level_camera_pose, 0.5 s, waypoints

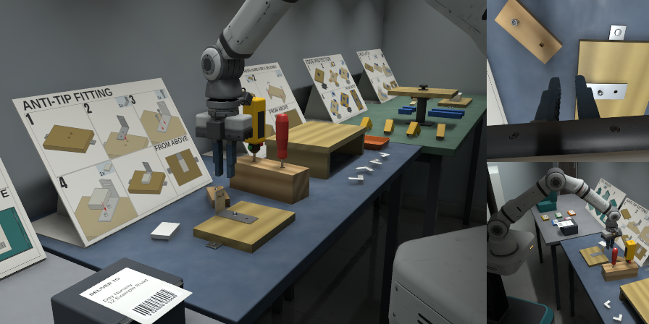R -43 284 913, 0 100 -1, 90 0 -45, 17. Base. Camera 1179, 0 28 96, 100 1 0
R489571478500600499590500455017 B500500500

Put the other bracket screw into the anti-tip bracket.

R483577500500600500590500455019
